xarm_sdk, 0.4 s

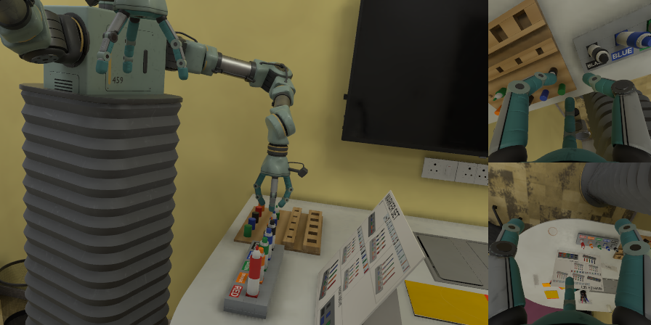R 377 -242 517, 0 0 -100, 0 100 0, 142, tips 0 -82 147, 71 41 147, -71 41 147. L 414 287 147, 1 -1 -100, 47 -88 1, 47, tips 0 32 147, 27 -16 147, -27 -16 147. Base. Camera 957 -818 534, -50 84 -21, 85 52 9
right.set_servo_cartesian([377.1, -241.9, 516.7, -180.0, -0.1, 180.0])
right.set_gripper_position(850)
right.move_thumb(0.0, -81.8, 146.7)
right.move_index(70.7, 40.8, 146.7)
right.move_middle(-70.7, 40.8, 146.7)
left.set_servo_cartesian([414.4, 286.7, 147.0, 179.5, -0.1, 27.8])
left.set_gripper_position(281)
left.move_thumb(0.0, 31.7, 146.8)
left.move_index(26.8, -16.3, 146.6)
left.move_middle(-27.2, -15.5, 146.5)
base.move(0.0, 0.0, 0.0)

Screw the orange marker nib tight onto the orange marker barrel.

right.set_servo_cartesian([376.9, -241.5, 516.8, -180.0, -0.1, 180.0])
left.set_servo_cartesian([374.5, 382.3, 116.3, 179.8, 0.3, 72.5])
left.set_gripper_position(283)
left.move_thumb(0.0, 31.8, 146.8)
left.move_index(26.9, -17.1, 146.5)
left.move_middle(-27.3, -15.6, 146.4)
base.move(-0.2, 0.1, 0.0)
